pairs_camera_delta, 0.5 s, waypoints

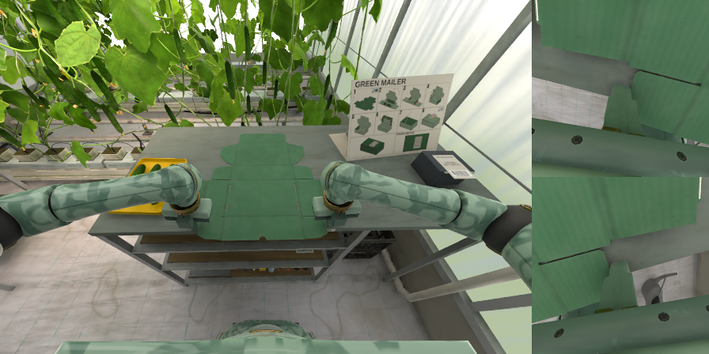R 196 142 540, 13 65 75, 99 -10 -9, 0. L -214 147 536, -13 65 75, 99 8 10, 0. Base. Head 0 49. Camera 513, 0 -66 -75

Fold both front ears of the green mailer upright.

R: position x=-12 y=-13 z=-11 rotation rx=-0.2 ry=-0.8 rz=+0.8 | L: position x=+10 y=-14 z=-10 rotation rx=-0.1 ry=+0.8 rz=-0.9 grip=+1 | base forward=+0 left=+0 turn_left=+0.0
